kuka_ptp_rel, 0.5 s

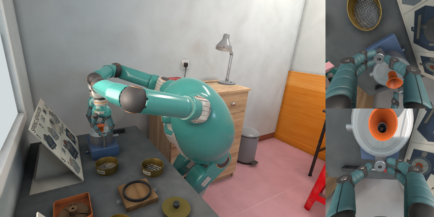R joints 129 58 -84 99 106 -88 54, 510 -96 911, 0 0 -100, 97 25 0, 31, tips 0 -25 146, 12 24 147, -12 23 146. L joints 131 53 -84 100 -73 87 50, 489 56 910, 0 0 -100, 90 -43 -1, 15, tips 0 17 143, 12 -15 145, -12 -16 145. Torso joints 354. Base. Camera 500 985 1348, -30 -90 -33, -95 31 2

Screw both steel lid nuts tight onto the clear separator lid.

R: PTP_REL {A1 -3.68, A2 -0.50, A3 5.28, A4 -0.38, A5 -2.37, A6 -3.28, A7 -59.12}
R: GRIP(31.8)
L: PTP_REL {A1 -3.05, A2 -0.15, A3 4.48, A4 0.74, A5 -2.40, A6 2.57, A7 -57.90}
L: GRIP(0.9)
L: SET_thumb({thumb_x 0.0, thumb_y 2.0, thumb_z 1.0})
L: SET_index({index_x 0.0, index_y -1.1, index_z 0.2})
L: SET_middle({middle_x 0.0, middle_y -2.0, middle_z 1.2})
